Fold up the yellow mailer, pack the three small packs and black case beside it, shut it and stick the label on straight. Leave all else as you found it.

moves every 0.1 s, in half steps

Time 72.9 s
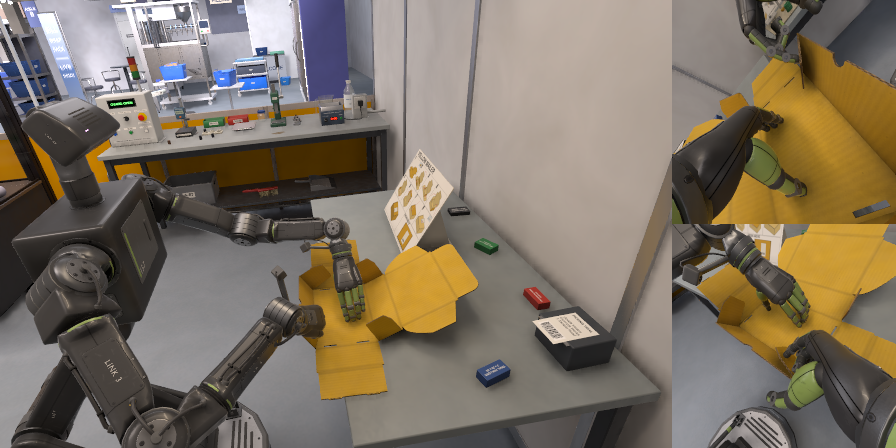C528 R459667439454573551586523545040t515509625i515585626m506544575r490541566l478539559e419635339 L490683470511599499492501600096t515511623i521394624m504394625r487393622l472395602e415637511

R497512507501500498500i501499499
R524530509505498491500
R544546512506498487500
R551530513506500489500e509510520
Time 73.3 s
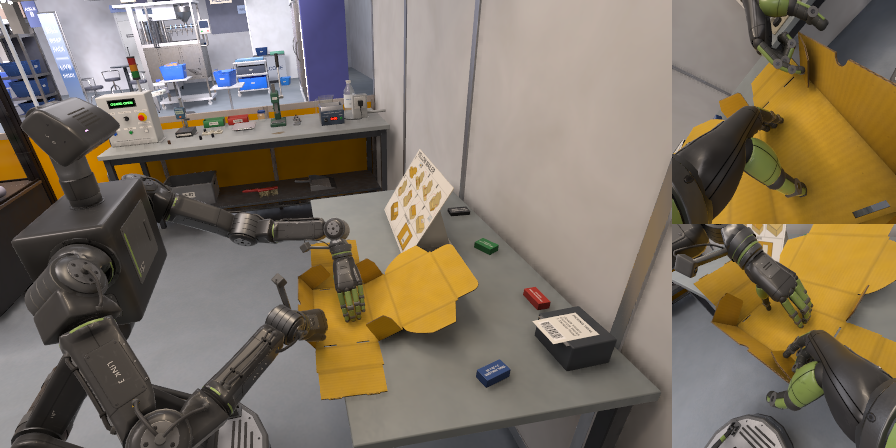C528 R462674442458574553587517546040t515509625i516584625m506544575r490541566l478539559e419639341 L490683470511599500492501600096t515511622i521394624m504394625r487393622l472395602e415637511

R552502512503502493500
R553480507i499500501
R546468504500500500500
R524454502t498503500 Lm500510503
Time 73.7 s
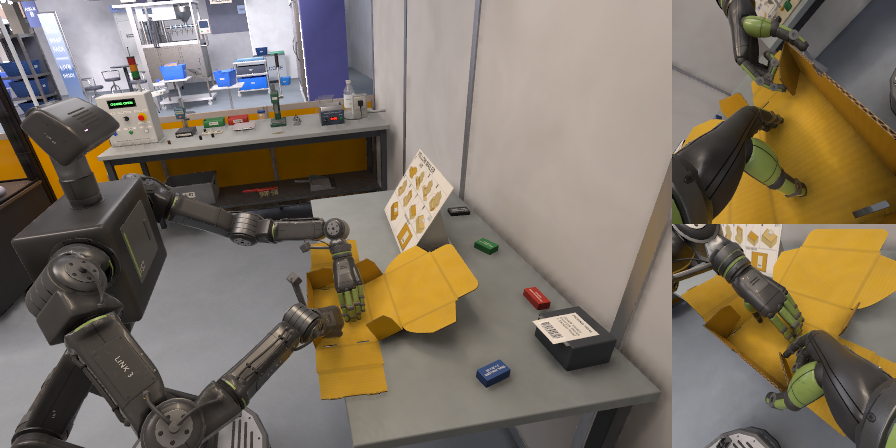C528 R472671443460574554588514546042t516508625i515585625m506544575r490541566l478539559e423637345 L490683470511599500492501600096t515511622i521394624m504394625r487393622l472395602e415637511

R503442497
R496436486
R499434476 Lm499510504
R504434470
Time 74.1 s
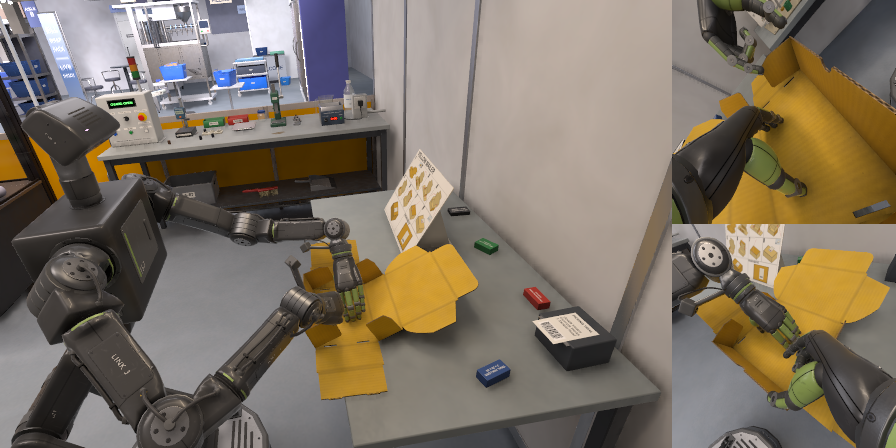C528 R472660441460574554588514546040t514510625i515585626m506544575r490541566l478539559e424632342 L490683470511599500492501600096t515511623i521394624m504394625r487393622l472395602e415637511

R507440469500500500500t501500500
R504464483
hold
R503500503
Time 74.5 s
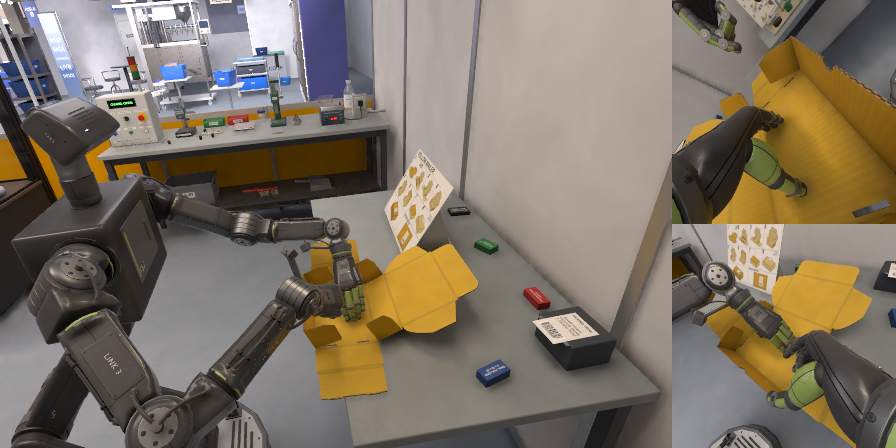C528 R472650436461574554588513546039t515510625i515585626m506544575r490541566l478539559e424628339 L490683470511599499492501600096t515511623i521394624m504394626r487393622l472395602e415637511

hold
Lt501497501
hold
hold
Lm499509502
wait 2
